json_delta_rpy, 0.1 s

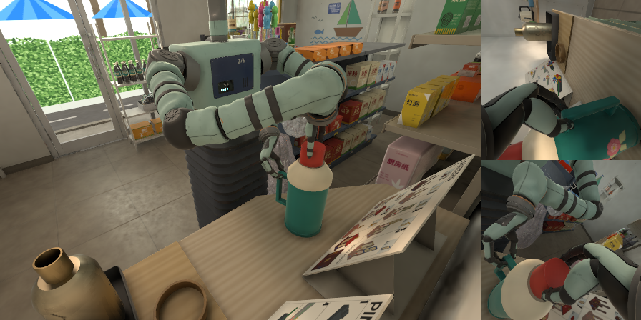R 466 -54 278, 0 0 -100, -39 92 0, 51, tips 13 8 104, 18 72 105, 4 71 105. L 379 -73 159, 69 15 -70, -22 98 0, 12, tips 13 -24 105, 19 -49 105, 4 -50 105. Base. Camera 746 -506 559, -68 52 -53, 63 78 -4

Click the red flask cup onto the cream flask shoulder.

{"right": {"position": {"x": -0.2, "y": 0.1, "z": -0.9}, "grip": 0.43, "thumb": {"thumb_x": -2.0, "thumb_y": -24.0, "thumb_z": 4.0}, "index": {"index_x": 1.0, "index_y": 14.0, "index_z": 1.0}, "middle": {"middle_x": 0.0, "middle_y": 7.0, "middle_z": 1.0}}, "left": {"position": {"x": -0.1, "y": 0.0, "z": 1.0}, "grip": 0.00, "thumb": {"thumb_x": -3.0, "thumb_y": 23.0, "thumb_z": 8.0}, "index": {"index_x": 2.0, "index_y": -14.0, "index_z": 7.0}, "middle": {"middle_x": 0.0, "middle_y": -4.0, "middle_z": 3.0}}}
